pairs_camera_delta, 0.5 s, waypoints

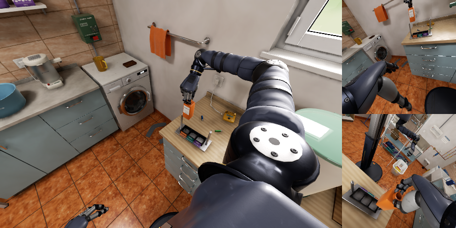R 104 -75 712, 1 68 73, -58 60 -55, 17, tips 16 32 124, 25 63 125, 6 64 124, -10 43 56, -22 42 51. L -261 415 472, 33 59 74, -7 80 -60, 96, tips 15 12 123, 21 -106 124, 4 -106 125, -13 -107 122, -28 -104 102. Base. Head -44 47. Camera 776, 0 -68 -73

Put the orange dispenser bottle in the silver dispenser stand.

R: position x=+4 y=+76 z=+78 rotation rx=+0.0 ry=-0.7 rz=+0.0 grip=-15 thumb thumb_x=+0 thumb_y=+14 thumb_z=-5 index index_x=-1 index_y=-6 index_z=-2 middle middle_x=+0 middle_y=-9 middle_z=-4 ring ring_x=+0 ring_y=-1 ring_z=+0 little little_x=+1 little_y=-1 little_z=+1 | L: position x=+0 y=+0 z=+0 | base forward=+0 left=+0 turn_left=+0.0
